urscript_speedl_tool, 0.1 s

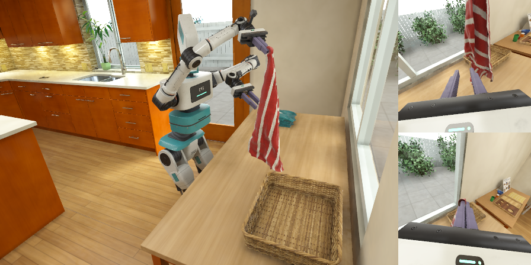R 285 150 1108, 30 41 -86, -95 0 -32, 2. L 284 447 1256, 46 42 -78, -86 0 -51, 33. Base. Camera 1558, -3 42 91, 100 8 0

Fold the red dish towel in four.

speedl(in_tool([0.000, 0.000, 0.000, 0.00, 0.00, 0.00]), a=5) # right
rq_move(255) # right
speedl(in_tool([0.023, 0.075, 0.053, 0.24, 0.22, -0.09]), a=5) # left
rq_move(189) # left
set_base([0.000, 0.000, 0.00])
